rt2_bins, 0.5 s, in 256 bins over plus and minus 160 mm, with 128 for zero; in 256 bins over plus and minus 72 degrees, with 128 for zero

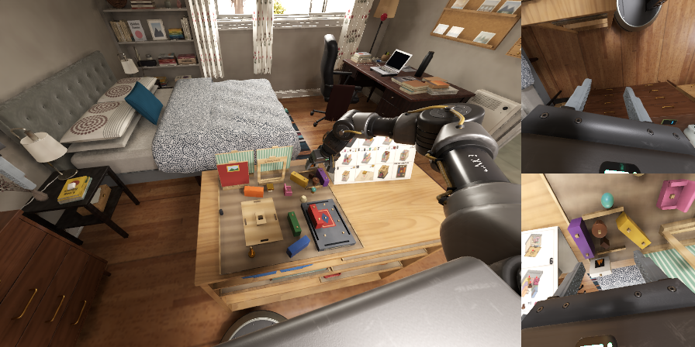R 646 -438 128, 33 -2 -94, 7 100 0, 88. L 420 360 462, 0 0 -100, -90 44 0, 59. Base. Head -15 47. Camera 127 -21 718, 66 -18 -73, -26 -96 0

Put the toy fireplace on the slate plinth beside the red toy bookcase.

0 199 95 121 127 114 129 51 128 128 128 128 128 128 118 128 128 128 128 128
